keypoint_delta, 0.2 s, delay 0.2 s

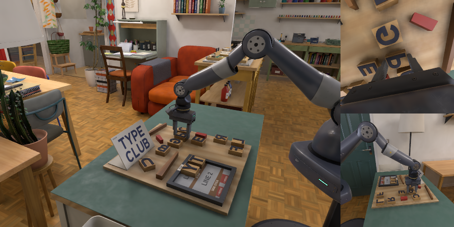R 63 500 940, 0 100 0, -88 0 48, 55. Base. Camera 540, 1 39 92, 100 -2 0

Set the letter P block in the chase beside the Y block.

R501485498489501505508500497
